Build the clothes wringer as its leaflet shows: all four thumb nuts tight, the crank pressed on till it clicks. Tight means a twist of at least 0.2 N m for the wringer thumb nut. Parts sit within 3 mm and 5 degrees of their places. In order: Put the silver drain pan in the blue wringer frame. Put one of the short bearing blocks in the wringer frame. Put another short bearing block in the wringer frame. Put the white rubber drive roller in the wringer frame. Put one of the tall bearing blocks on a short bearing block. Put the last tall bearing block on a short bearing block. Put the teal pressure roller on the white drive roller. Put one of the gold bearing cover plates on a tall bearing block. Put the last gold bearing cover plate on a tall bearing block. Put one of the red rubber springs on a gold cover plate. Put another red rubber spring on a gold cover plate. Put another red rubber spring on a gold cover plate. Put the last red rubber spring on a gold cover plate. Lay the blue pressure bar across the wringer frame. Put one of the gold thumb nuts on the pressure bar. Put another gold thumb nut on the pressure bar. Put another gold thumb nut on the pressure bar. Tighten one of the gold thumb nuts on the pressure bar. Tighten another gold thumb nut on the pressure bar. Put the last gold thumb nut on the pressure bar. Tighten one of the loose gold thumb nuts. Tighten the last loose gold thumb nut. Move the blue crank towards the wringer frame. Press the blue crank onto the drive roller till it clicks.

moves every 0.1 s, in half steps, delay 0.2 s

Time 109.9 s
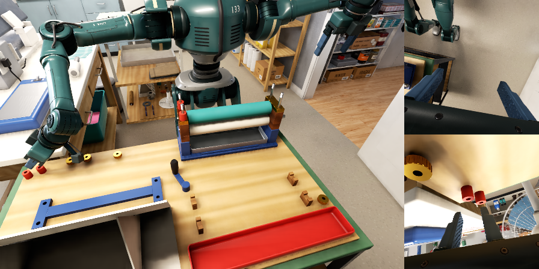C541 R372623363426567501498499400032e390554427 L611571440494597525597500525094e642537493

R500534500
R500516500
R500506500
hold
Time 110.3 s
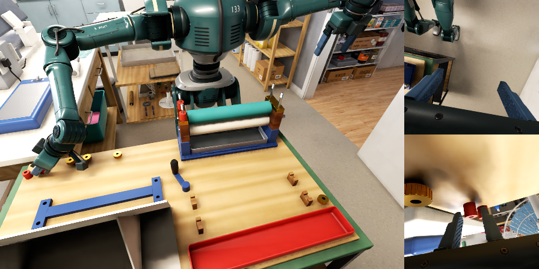C541 R372632363426567501498499400032e391557425 L610571440494597525597500525094e642537493

hold
R502498499499500498479
hold
R500500500
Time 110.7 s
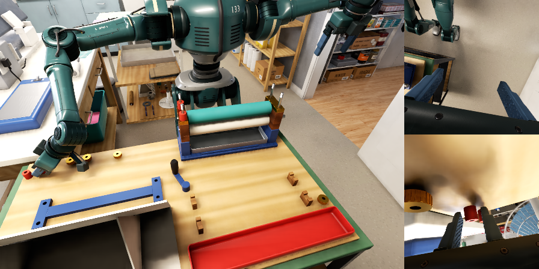C541 R372632363427568501498499400029e391557425 L611571440494597525597500525094e642537493

hold
R500496500
R503468501500498500500
R513438502500494500500
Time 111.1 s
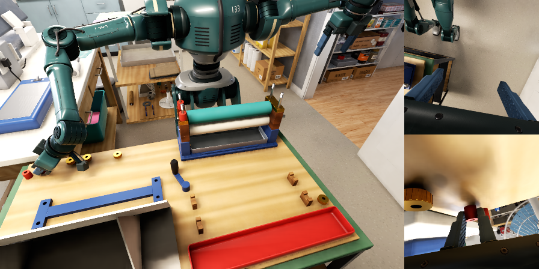C541 R372631363427568501498499400020e391557426 L611571440494597525597500525094e642537493

R547422507500486500500
R582418510501478502500
R601416512501472502500
R609420516503472501500
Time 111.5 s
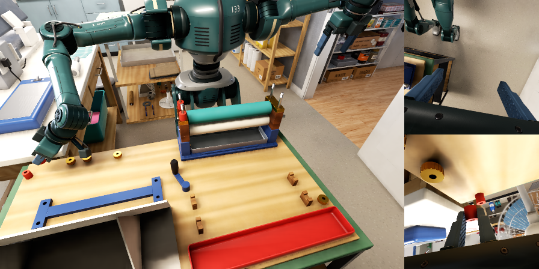C541 R381616364427568493508498400020e387554432 L610571440494597525597500525094e642537493

R611422517502472499500
R613420514500470500500
R613420514501468502500e517470475
R611424515503470501500
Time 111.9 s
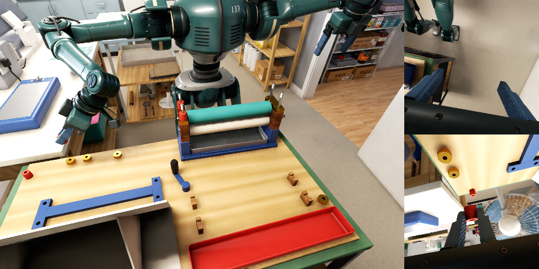C541 R405599368430568477530498405020e388551431 L610571440494597525597500525094e642537493

R615424515502470499500
R618430517500468500500e542448456
R624444517500466500500e555434451
R633458518500464500500e572418450
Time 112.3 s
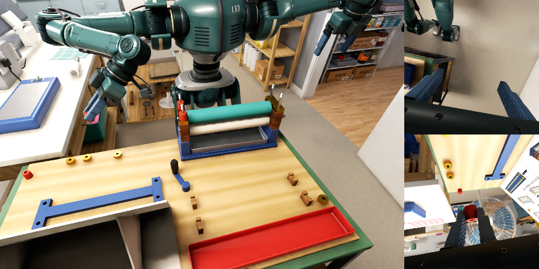C541 R429583371437567461551499414020e394543423 L610571440494597525597500525094e642537493

R640476520502462499500e588404455
R642488521502462499500e603398462
R641496522502462499500e610422464
R641502522502462499500e612438470
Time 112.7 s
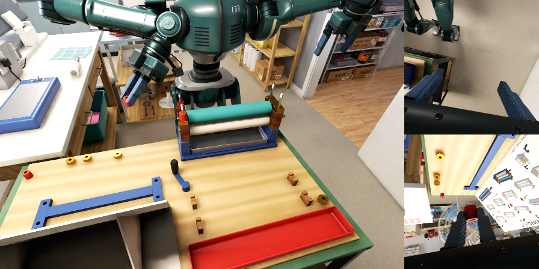C541 R457576375449567446572499431020e412523414 L610571440494597525597500525094e642537493

R643504523501462497500e617448477 L500500500
R645502522499462498500e614464480
R643500523500462500500e607482480
R643502523502462499500e605492485
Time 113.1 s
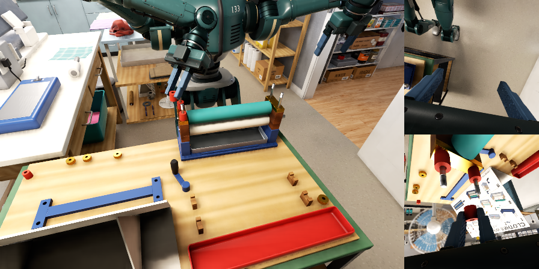C541 R487576380465567434588499453020e436512408 L611571440494597525597500525094e642537493

R643502523501462497500e601496493
R646502524499460498500e599502498
R646502524500460500500e596506501
R646502524502460499500e593510506
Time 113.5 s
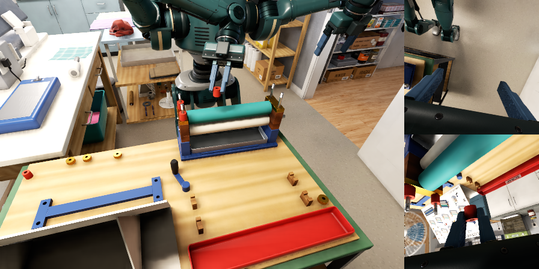C541 R517577385485567427598500479020e458511406 L611571440494597525597500525094e642537493

R644502525501462497500
R642502525499462498500e583526508
R622502522499466498500e568528506
R592502517500474500500e549520507
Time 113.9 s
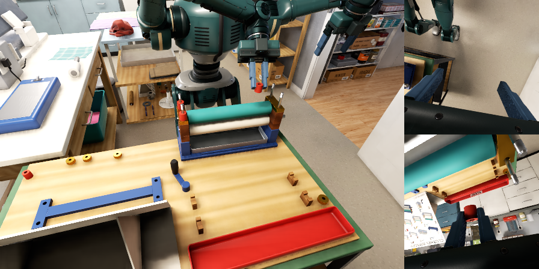C541 R547577391505567426600500507020e477514408 L611571440494597525597500525094e642537493

R554500511502484499500
hold
hold
hold
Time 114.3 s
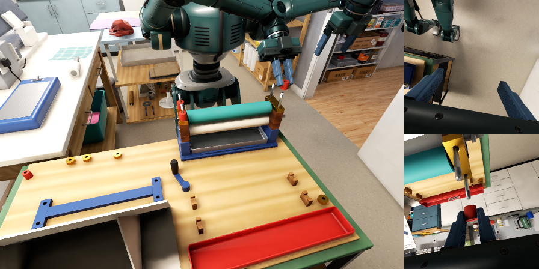C541 R560577393514568428598500519020e484517409 L611571440494597525597500525094e642537493

hold
hold
R502502499
hold
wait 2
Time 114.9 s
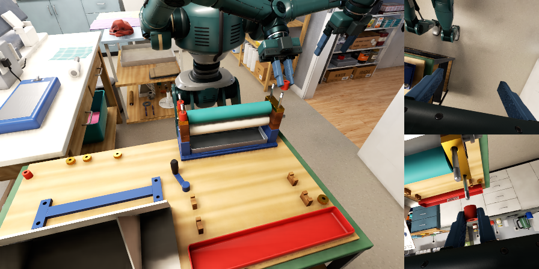C541 R560577393514568428598500519020e484517409 L611571440494597525597500525094e642537493

R498504501
R498510501
R500514500
R500516500
R500516500
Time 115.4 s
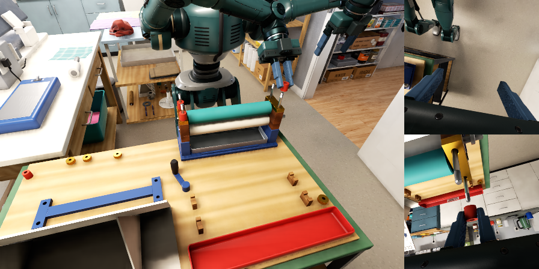C541 R560579393514568428598500519020e484518408 L611571440494597525597500525094e642537493

R500514500
hold
hold
hold
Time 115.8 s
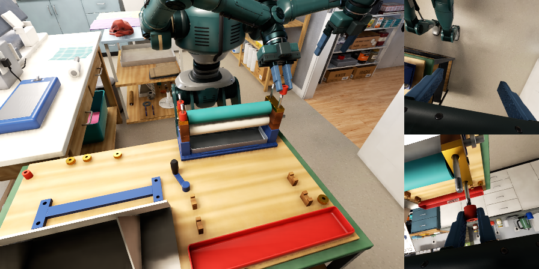C541 R560581393514567427598499519020e485519408 L610571440494597525597500525094e642537493

R500500500
R500490500
R500488500
R499494498
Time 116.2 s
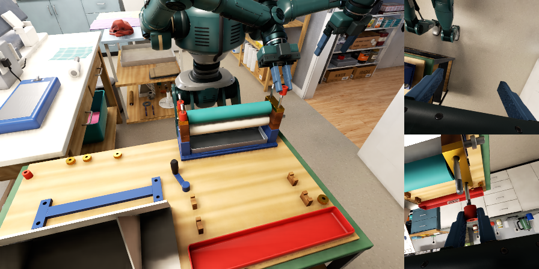C541 R560581393514568428598500519020e484519408 L611571440494597525597500525094e642537493

hold
R500504500
R500510500
R500512500
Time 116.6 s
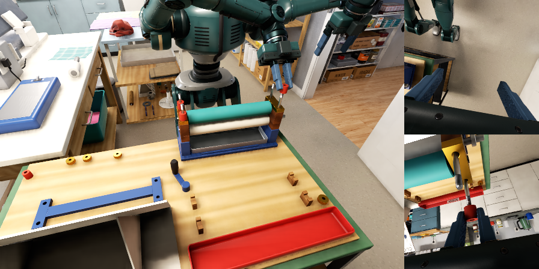C541 R560580393514568428598500519020e484518408 L611571440494597525597500525094e642537493

R500508500
R500508500502500499500
hold
hold
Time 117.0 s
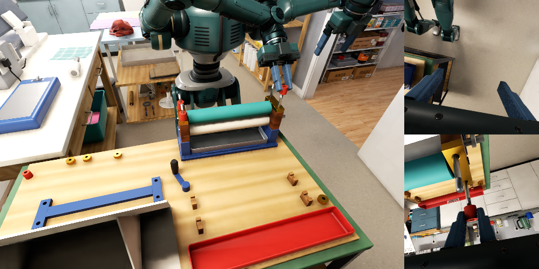C541 R560581393515567428598499519020e484519408 L611571440494597525597500525094e642537493

R500502500
R502496499
R501492497
R501492496
hold
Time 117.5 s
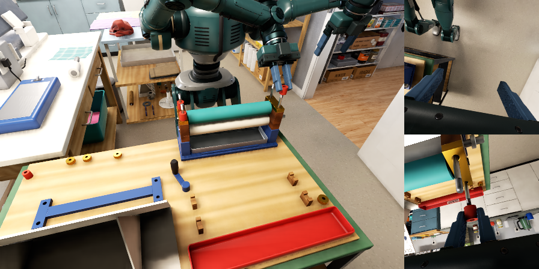C541 R560581393514568428598499519020e484519408 L611571440494597525597500525094e642537493

R499504498
R500510500
R501512502
hold
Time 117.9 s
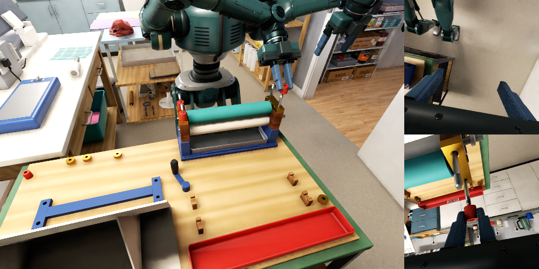C541 R560581393514568428598499519020e484519408 L611571440494597525597500525094e642537493

R500510500503500501500
hold
hold
R500504500
R501498502
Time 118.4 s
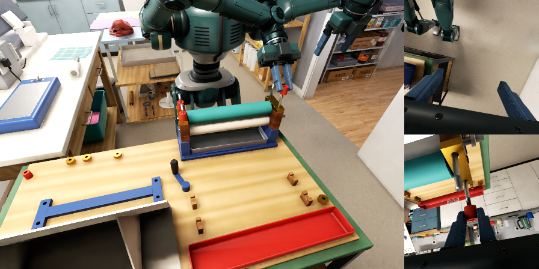C541 R560581393514568428598499519020e484519408 L610571440494597525597500525094e642537493

R499494504
R499492504
R499498504
R501504502
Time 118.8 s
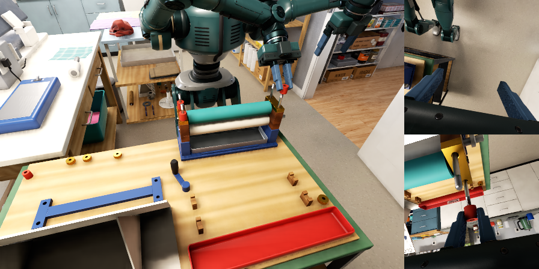C541 R560580393514568428598499519020e484518408 L611571440494597525597500525094e642537493

R500510500
R500512500
R500508500
R500504500
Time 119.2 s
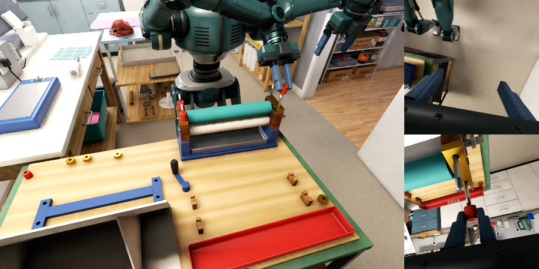C541 R560581393514568428598499519020e484519408 L611571440494597525597500525094e642537493

hold
hold
R500530500
R499560498
R501560497
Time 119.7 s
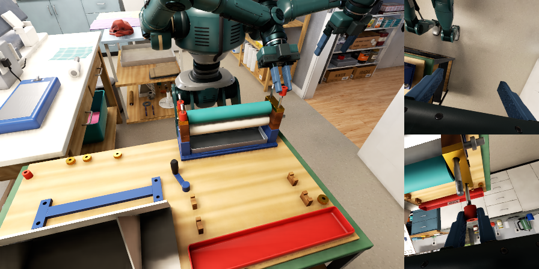C541 R560582393514568428598499519020e485520408 L611571440494597525597500525094e642537493

R502542499
R500522500
hold
hold
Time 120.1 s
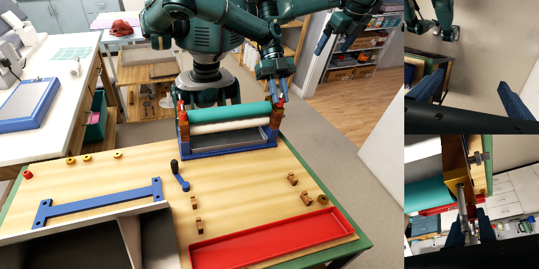C541 R560593393514568428598499519020e488525407 L611571440494597525597500525094e642537493

hold
R499504498500500500514
R499504498500500500512
hold
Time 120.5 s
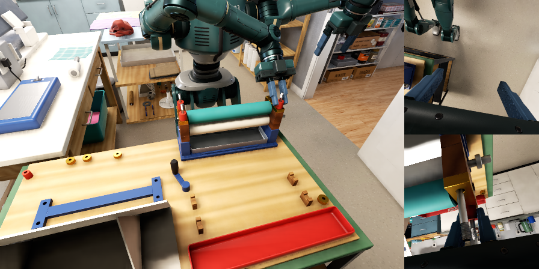C541 R560594393514568428598499519026e488525407 L611571440494597525597500525094e642537493

hold
R500480500
R502446499
R490414497501504502500
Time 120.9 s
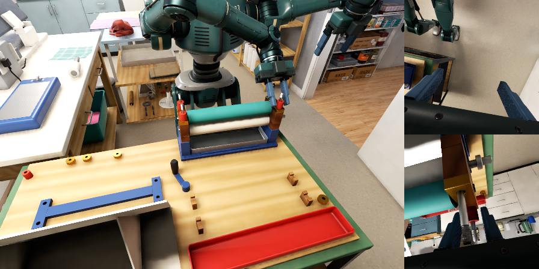C541 R560592393514568428598499519032e487524407 L611571440494597525597500525094e642537493

R471392495503510501500
R435402489504520501500
R394440481508534499500
R368474473511544501500
